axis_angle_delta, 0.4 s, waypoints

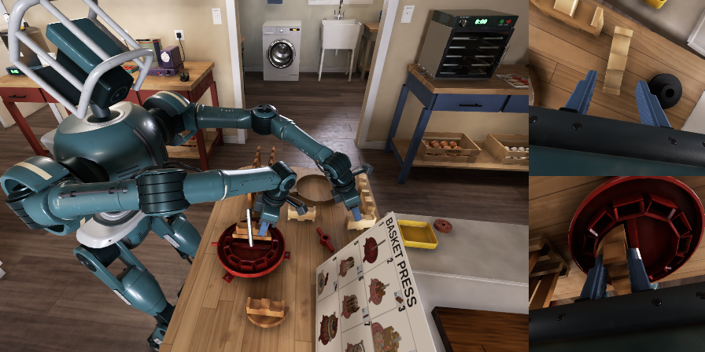R 440 66 884, -25 -7 -97, 26 -96 0, 26. L 689 246 877, 36 20 -91, 47 -88 0, 52. Base. Camera 665 -440 1504, -31 73 -61, 93 38 -2

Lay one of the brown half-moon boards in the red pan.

right position: 0.0 0.0 -1.0; rotation: 0.23 0.95 0.23 0.1; gripper: 1.2
left position: 0.0 0.0 0.0
base: 0.0 0.0 0.0
